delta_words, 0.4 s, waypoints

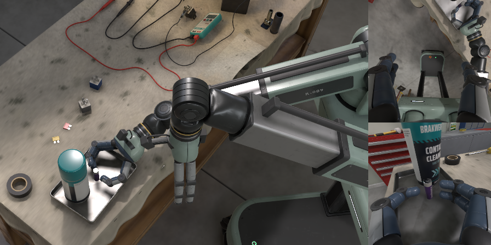R -118 1273 640, -74 30 -60, -62 2 78, 34, tips 0 -26 130, 12 25 131, -12 25 131. L 78 997 527, 0 100 0, -14 0 99, 126, tips 0 75 145, 12 -74 147, -12 -74 147. Camera 1305, 8 84 54, 100 -9 0

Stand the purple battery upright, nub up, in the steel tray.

R right 31 up 40 away 25 tipaway 0 open 1t500500500i500501500m500500500 L right 0
